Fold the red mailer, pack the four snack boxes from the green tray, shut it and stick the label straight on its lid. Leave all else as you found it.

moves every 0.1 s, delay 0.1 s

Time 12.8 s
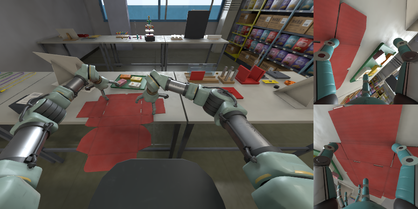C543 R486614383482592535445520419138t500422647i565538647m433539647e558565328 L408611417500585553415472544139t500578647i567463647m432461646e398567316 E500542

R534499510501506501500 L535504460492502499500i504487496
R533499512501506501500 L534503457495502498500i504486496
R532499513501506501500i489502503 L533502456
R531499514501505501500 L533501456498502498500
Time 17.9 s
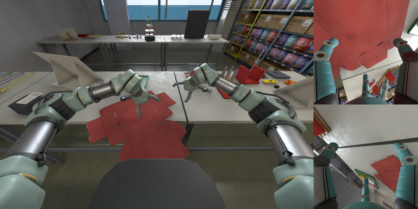C543 R546603402490581558420528448140t500422647i568539647m433539647e596566316 L480605375517588545436475573140t500578647i567461646m432461646e406565320 E500542

R531504447487505499500 L504491556515498494500e514510504
R531505447487505499500 L504492556516498494500e515506505
R531505447488505499500 L504492557516498494500
R531505448488504499500 L504492556516499494500
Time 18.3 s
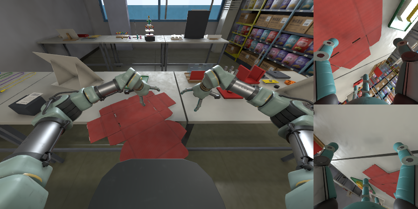C543 R558605383494589546416521449140t500422647i568539647m433539647e609563308 L481602397522576561432467566140t500578647i567461646m432461646e410567321 E500542

R531504448488504499500 L504492556515499494500
R531504449487505498500 L505492556516499494500
R531504448487505498500 L505491557516498494500
R530504449488505498500 L505492557516498494500
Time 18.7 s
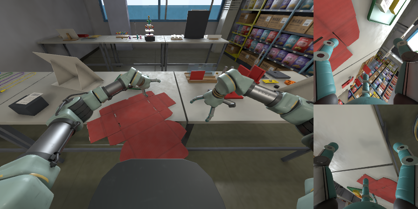C543 R569607364498595533414515452140t500422647i568539647m433539647e620561298 L483599418526562574429460558140t500578647i567461646m432461646e418572323 E500542

R528504451489505499500 L504492553515499494500
R519503466492503499500 L502495535510499496500
R509501483 L500497516
hold
